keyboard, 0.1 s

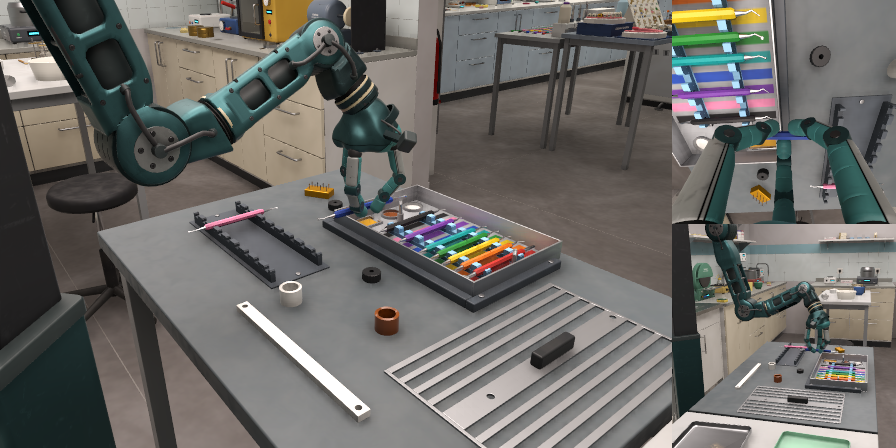R 40 328 787, -1 100 0, -100 -1 -6, 14, tips 0 -15 152, 13 7 152, -14 8 153. Base. Camera 402, -1 42 91, 100 2 0

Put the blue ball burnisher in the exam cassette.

> d22 w1 q1 x14
